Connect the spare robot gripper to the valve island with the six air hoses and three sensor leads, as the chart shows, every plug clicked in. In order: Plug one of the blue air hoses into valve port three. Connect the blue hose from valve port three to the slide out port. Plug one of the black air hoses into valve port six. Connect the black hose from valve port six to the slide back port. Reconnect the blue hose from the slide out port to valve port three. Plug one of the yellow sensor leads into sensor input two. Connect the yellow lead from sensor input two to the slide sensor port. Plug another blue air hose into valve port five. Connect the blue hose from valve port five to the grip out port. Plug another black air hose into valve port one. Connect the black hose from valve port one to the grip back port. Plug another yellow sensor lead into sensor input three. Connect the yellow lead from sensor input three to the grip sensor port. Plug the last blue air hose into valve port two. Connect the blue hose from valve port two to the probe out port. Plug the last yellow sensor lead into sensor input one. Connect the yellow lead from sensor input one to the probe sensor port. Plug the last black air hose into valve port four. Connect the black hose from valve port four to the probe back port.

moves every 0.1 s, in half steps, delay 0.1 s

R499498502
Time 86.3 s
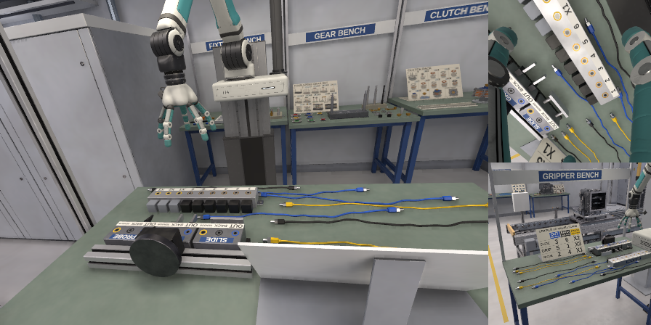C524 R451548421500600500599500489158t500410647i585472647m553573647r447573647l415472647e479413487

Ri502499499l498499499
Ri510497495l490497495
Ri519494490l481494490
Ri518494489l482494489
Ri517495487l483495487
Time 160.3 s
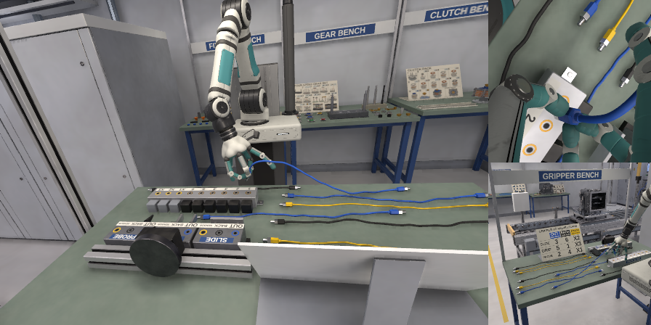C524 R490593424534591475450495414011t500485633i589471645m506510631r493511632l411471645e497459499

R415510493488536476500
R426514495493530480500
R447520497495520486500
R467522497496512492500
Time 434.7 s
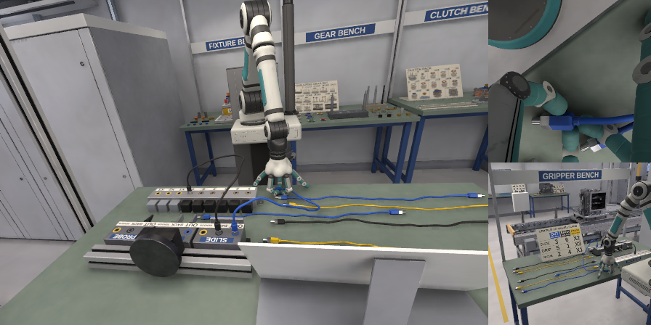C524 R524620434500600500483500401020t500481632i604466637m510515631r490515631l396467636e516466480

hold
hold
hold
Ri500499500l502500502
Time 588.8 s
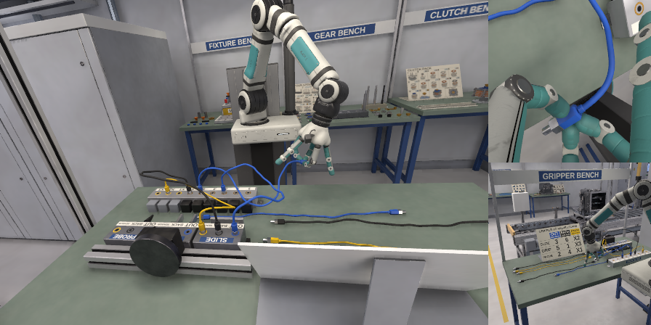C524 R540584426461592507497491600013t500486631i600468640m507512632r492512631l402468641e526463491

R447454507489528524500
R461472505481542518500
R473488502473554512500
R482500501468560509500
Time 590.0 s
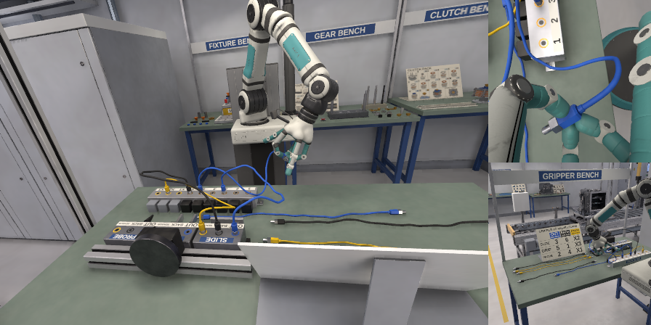C524 R527581426451587509586547519013t500486632i600468640m508512632r492512632l402468641e523462492

R489506502462564504500
R489506504464564498500
R488506509464562491500
R489506512467562480500t500509494m498489492r501490494
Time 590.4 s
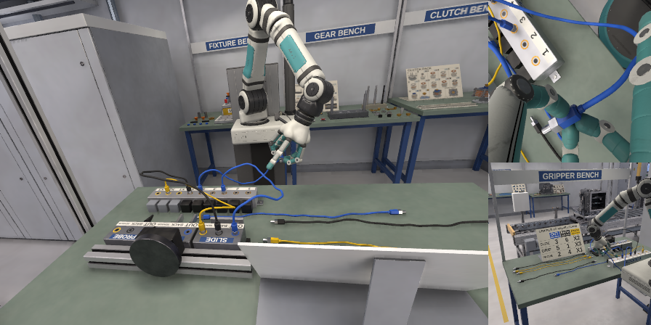C524 R525583427458590507581541459013t500486632i600468640m508512632r492512632l402468641e521461494

R489508514469562474500
R489506514475562471500
R491506516477562468500
R491508516480564467500
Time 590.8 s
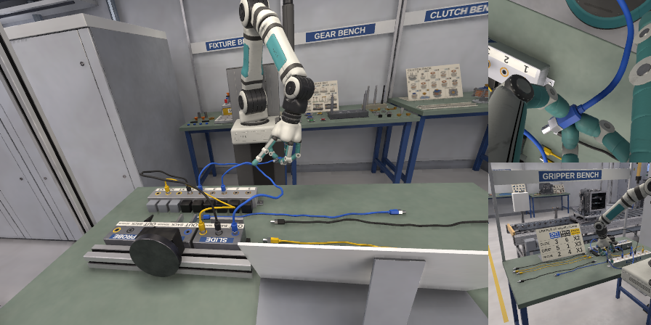C524 R524585430478598504562517424013t500486632i600468640m508512632r492512632l402468641e515458501

R491508516485564466500
R491508516491564466500t500511492m495492493r505492493
R491508516494564465500
R491512516497562468500
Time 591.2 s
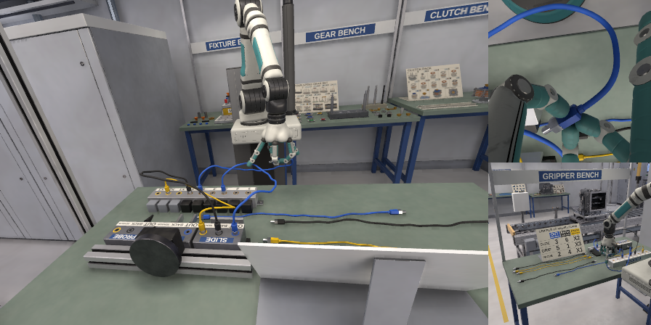C524 R523587433504600500521499402013t500486632i600468640m507512632r493512632l402468641e510456508

R489516514500556470500
R493510510502534481500
R496502505500512493500
hold
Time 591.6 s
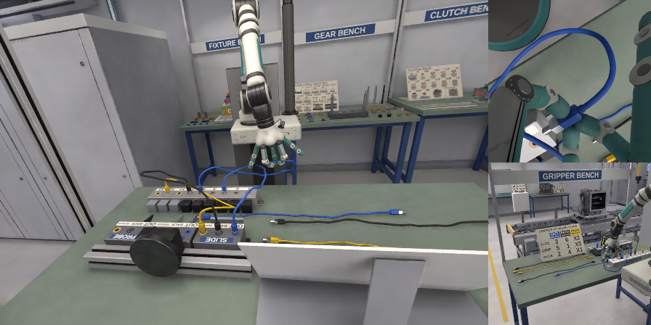C524 R522589434518598497494498400013t500486632i600468640m507512632r493512632l400469641e509456508

hold
hold
R506496499502504504500
R512494497503506510500
R524490495505510516500
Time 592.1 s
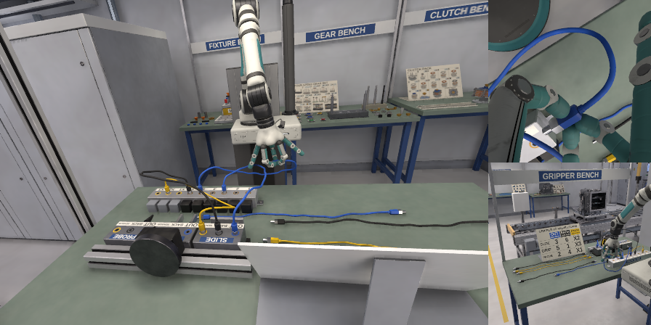C524 R523589434516599497493498400013t500486632i600468640m507512632r493512632l400470640e509456508

R528486493506514522500
R525486494503514520500
R518490496502512514500
R510494500
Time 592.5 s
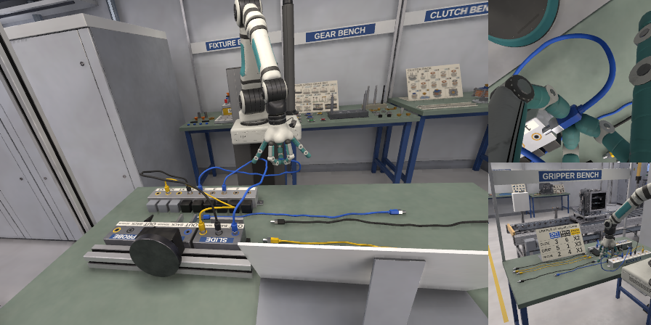C524 R527587432502600499486500401013t500486632i600468640m507512632r493512632l399472640e512456507

hold
hold
hold
hold
R500496503502496501500
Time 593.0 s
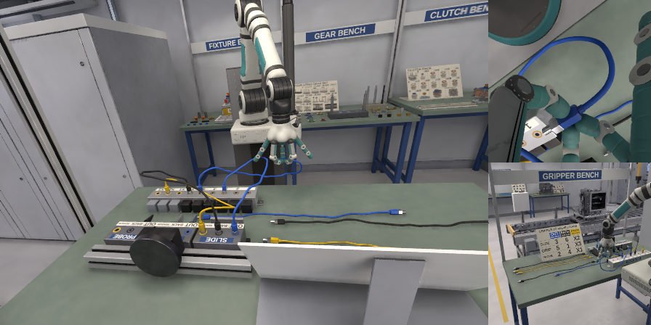C524 R528587431501600500486500401013t500486632i600468640m507512632r493512632l399472640e512456506

R497496500502486501500
R494494498501474498500
R492494497501462496500
R491494496501452496500
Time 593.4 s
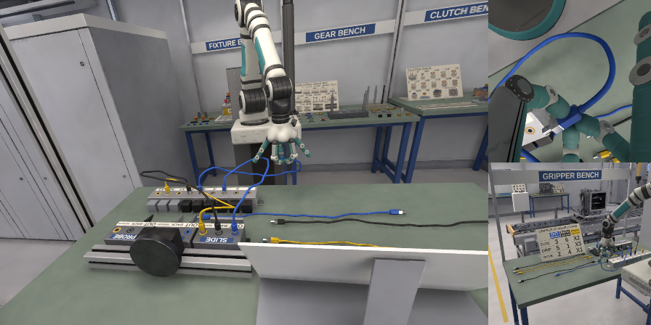C524 R527586431502600501505501400013t500486632i600468640m507512632r493512632l401468641e511457506

R489494494501448496500
R488492493501448496500
R488490493501450496500
R491480496498456499500
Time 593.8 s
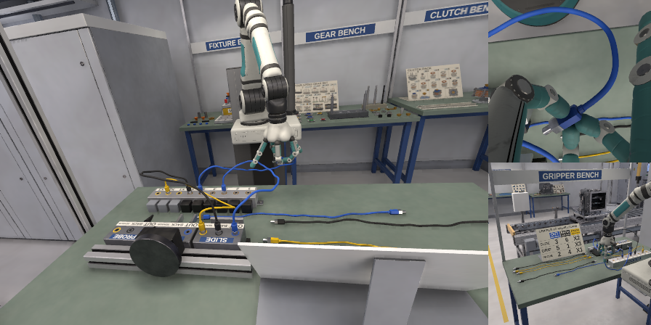C524 R525584429505600503547501412013t500486632i600468640m507512632r493512632l402468641e511457505

R493468500497464500500
R495458504495472504500
R495454506495480506500
R495462506496488505500
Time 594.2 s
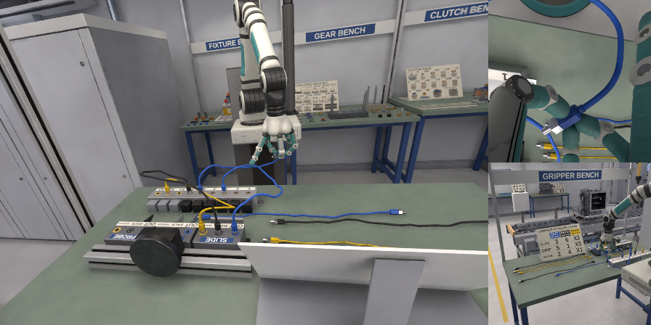C524 R524576429501600501563500422013t500486632i600468640m507512632r493512632l402468641e510456511

R498476503498492503500
R499488502
hold
R497498500
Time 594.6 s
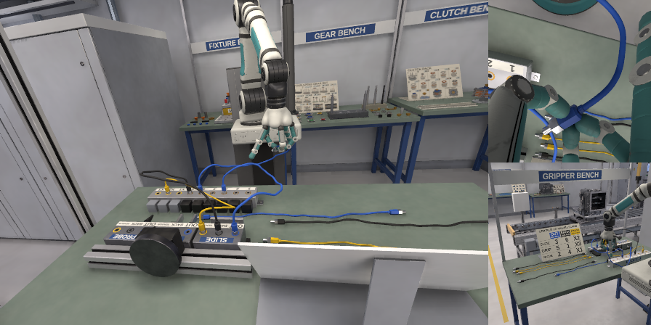C524 R524574430500600500565500424013t500486632i600468640m507512632r493512632l402468641e510455514

hold
hold
hold
R499498504500508500500
R500500507501520498500
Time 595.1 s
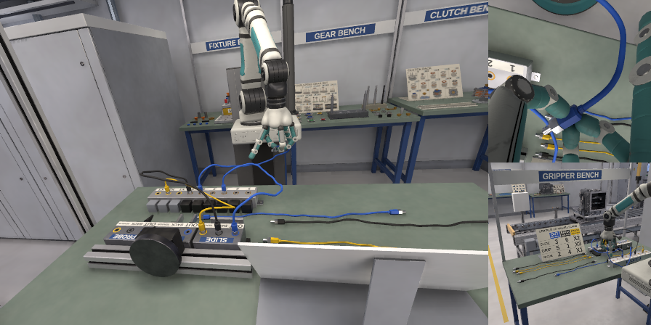C524 R524574430500600500563500422013t500486632i600468640m507512632r493512632l402468641e510455514

R502500511500538497500
R502500514500552497500
R504502518501562496500
R504508518501568496500
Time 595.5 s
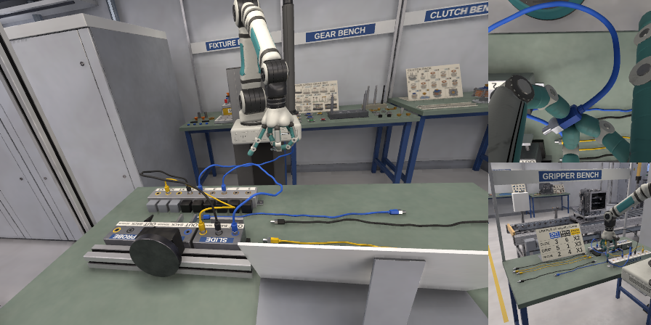C524 R525574432502600500531499405013t500486632i600468640m507512632r493512632l402468641e509455516

R503522520500562493500
R500538520501552488500
R498558516501540486500
R495576514499528484500
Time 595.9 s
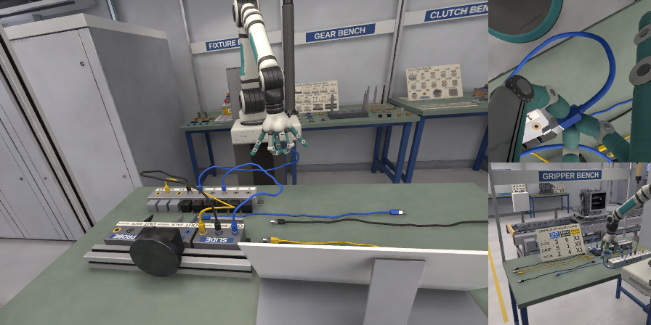C524 R526583436509600499492500400013t500486632i600468640m507512632r493512632l402468641e509455514

R490586510499516484500
R486586502498508483500
R480576493496504485500
R475564483498502489500
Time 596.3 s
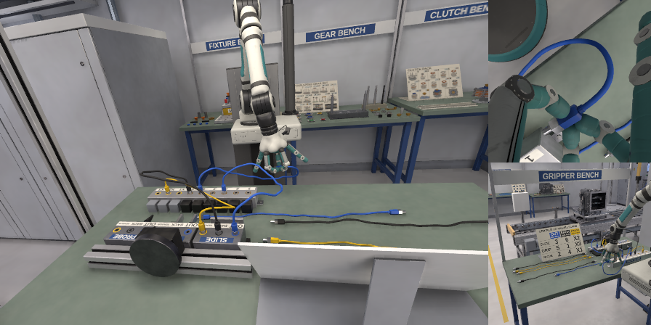C524 R524601436520598497483500401012t500486632i600468640m507512632r493512632l402468641e509458499

R471544473498500493500
R467528465498498496500
R466514462
R470508467
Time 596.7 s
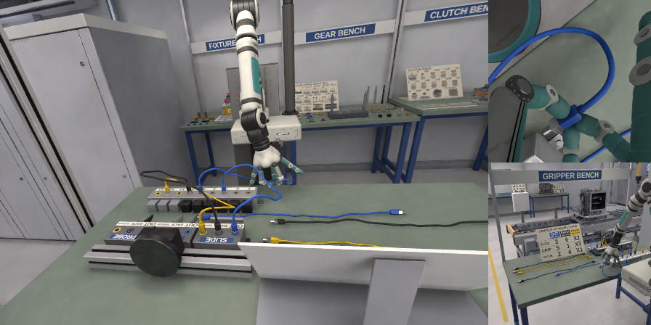C524 R518608429524597496484500401012t500486631i600468640m507512632r493513632l402468641e506462487

R478502476
R485500486
R492500494
hold
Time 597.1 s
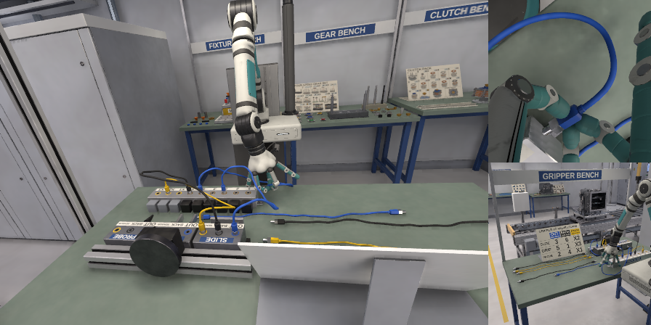C524 R514609425524597496484500401012t500486631i600468640m507512632r493513632l402468641e505464484

hold
R498498503498502499500
hold
hold
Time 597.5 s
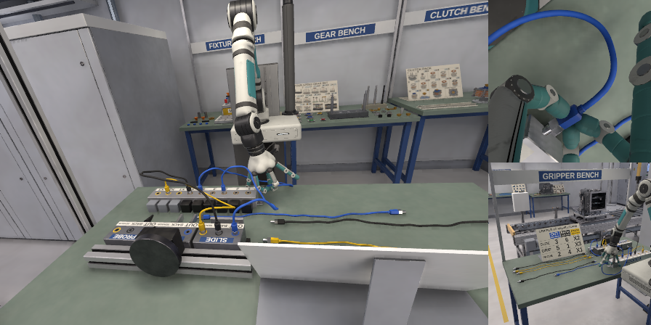C524 R514609425524597496483500401012t500486631i600468640m507512632r493513632l402468641e504464484

R499498502500500500500
hold
R495506506
R490514510
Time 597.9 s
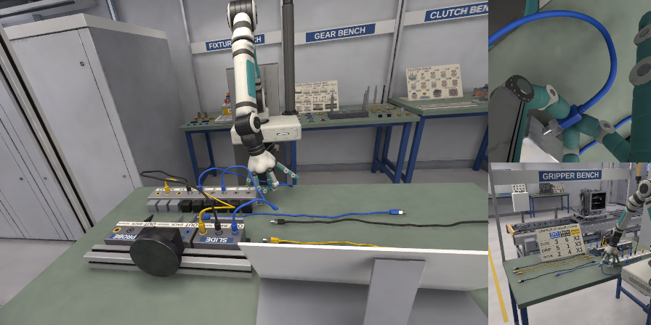C524 R514610425524597496483500401012t500486631i600468640m507512632r493513632l402468641e504464484

R480512510
R475504506
R480498503
R490494500
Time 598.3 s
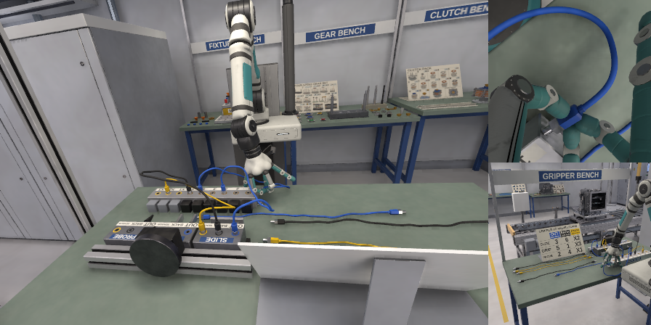C524 R511611426524597496483500401012t500486631i600468640m508512632r494513631l402468641e503465483

R491492498
R490488497
R490484497
R488484499
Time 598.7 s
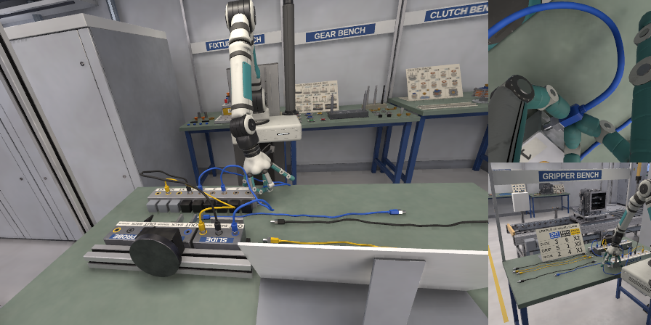C524 R510610426524597496483500401013t500486632i600468640m508513632r494513632l402468641e503464484

R490488500
hold
hold
hold
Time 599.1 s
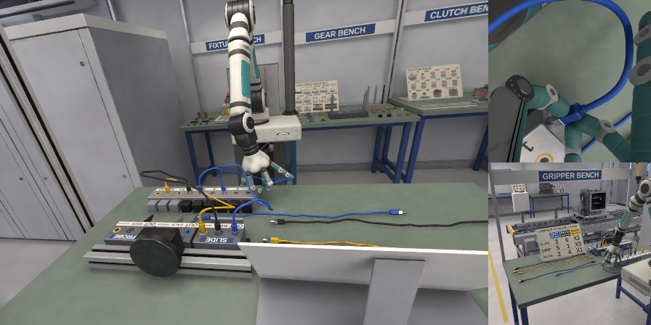C524 R509609425524597496483500401013t500486633i600468640m508512632r495513632l402468641e502464485

hold
R492492504
R490488507
R487486508
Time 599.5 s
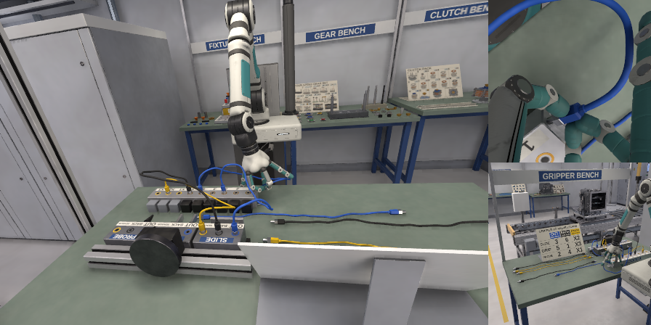C524 R508607426524597496483500401012t500486633i600468640m509511632r495513631l402468641e502463486

R487488508
R489490504
R492492504
R493494502
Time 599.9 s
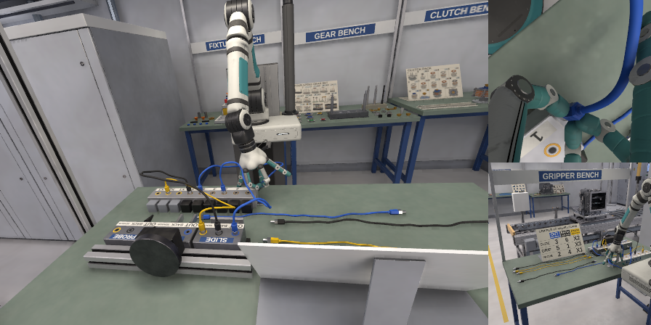C524 R507606427524597496483500401012t500486633i600468640m509511632r495512630l402468641e502462488

R495496504
hold
hold
hold
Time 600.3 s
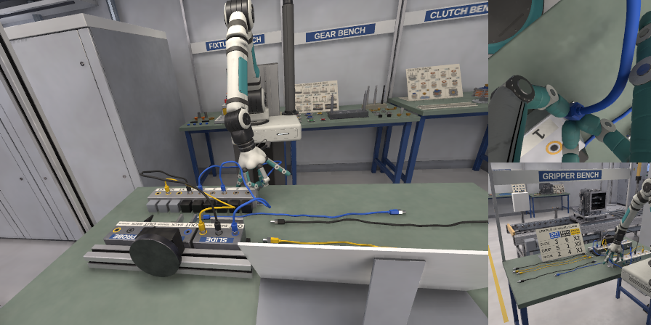C524 R506606427524597496483500401010t500486633i600468640m509511632r495509628l402468641e502462488

hold
Rt500511491m493492493r502495499l499500499
R499498502
R505498504500500500500t500510492m493493493r502497499
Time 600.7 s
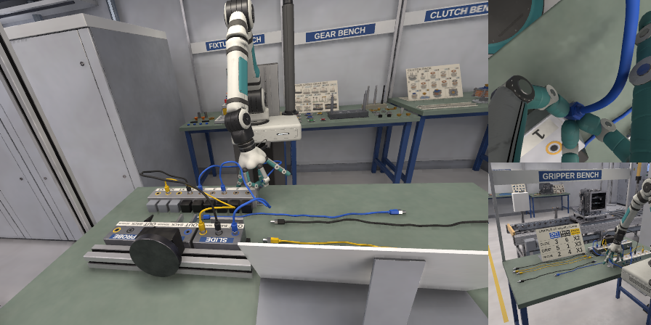C524 R507606427524597496483500401009t500486633i600468640m510511633r495508627l404468642e502462488

R515498506500500503500
R533506513503500512500m494493493r501497500
R551516516505500524500t500509493r500498501
R554526515505500529500
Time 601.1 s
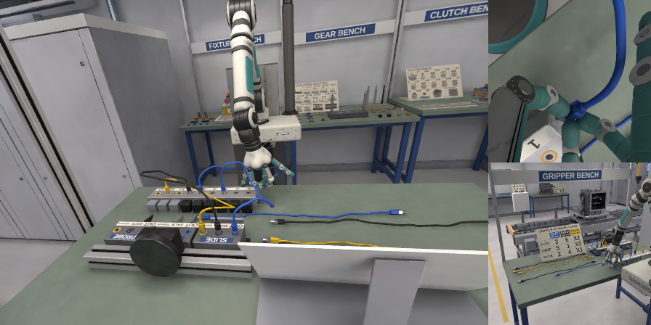C524 R513608429514599498484500401008t500487633i600468640m509512633r496507627l405469643e507462488

R546532512504500528500m494493494
R527528508501500518500
R510518503
R500510503500502500500r500498501
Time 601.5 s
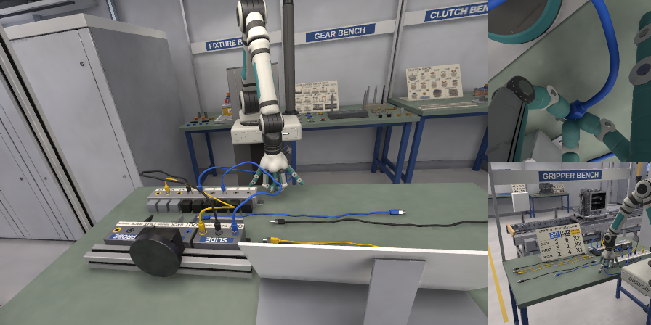C524 R519614430500600500484500401008t500487633i600468640m509512634r496507627l405469643e513464484

hold
hold
hold
hold
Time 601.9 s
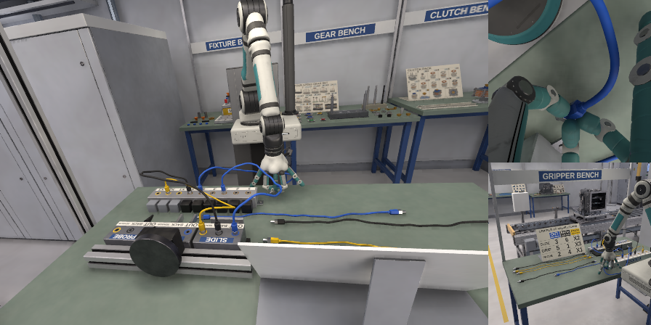C524 R520614430500600500483500401008t500487633i600468640m509512634r496507627l405469643e513464483

R502500501t500508494m495494494
R504504498t500507495r499499502
R507508498t500506495m496495495r499500502
R507510498t500505496r498500503
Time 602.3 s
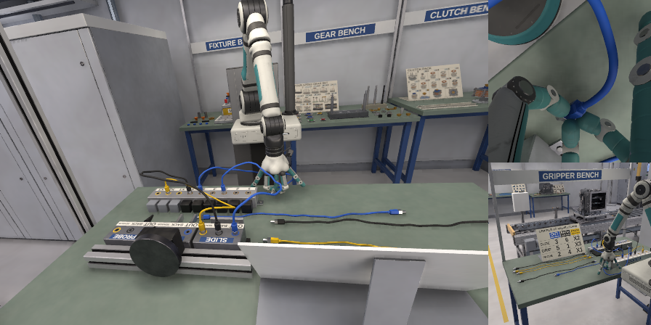C524 R521615430500600500483500401008t500487633i600468640m509512634r496507627l405469643e514465482

R507512498m496496496r498501503
R507514498
R504514498t500504496m497496496
R504512498t500503497m498496497l497499498
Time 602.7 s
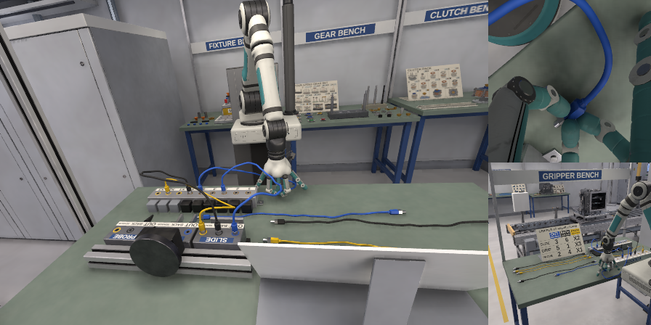C524 R522618429500600500483500401008t500487633i600468640m508513634r497506626l404469643e515467479

R501510498t500501499m500499499r499501502l499500500
R500508500t500501500m501500500r499502502l502501501
Rt500499500m501501500l502501501
Rm502501501r499503503l502501501
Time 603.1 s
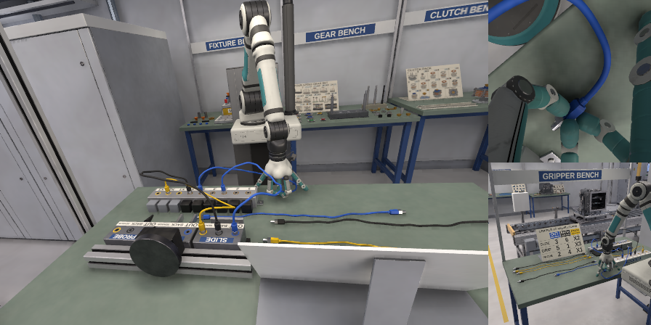C524 R523619429500600500483500401008t500486633i600467640m509513634r496505624l402468641e515467478

Rm502502500r498504503
Rt500496500i502499498m502503500r496507505l501501501
Rt500492500i506499496m503505499r492513507l498500499
Rt500489499i511497491m504505499r488518509l491498494
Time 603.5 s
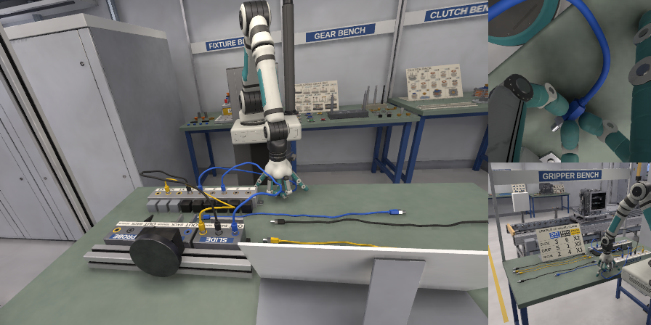C524 R523619428500600500483500401016t500481633i600467640m511516634r495508624l401467640e515467478

Rt500494499i512497490r486519510l490498493
Rt500499500i506498495r486517511l490497491
Ri504498496r496503503
Ri505498495l495498495
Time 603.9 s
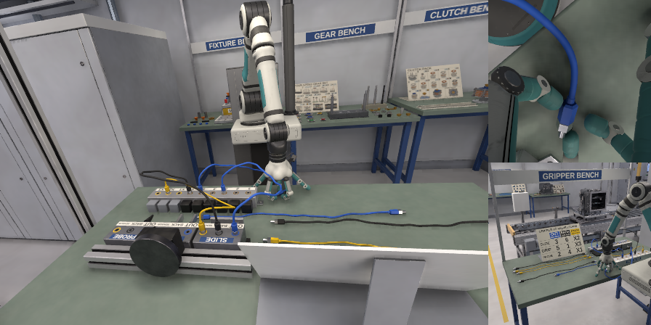C524 R523620428500600500483500401037t500476633i608465633m514519633r482526634l392465634e515468477

Rm499500500r502496499
Rt500503498i503499497m498498498r499501499l496499496
Ri500500499l499500499
Rt500504499i499501501m498497499r499500498l501500501
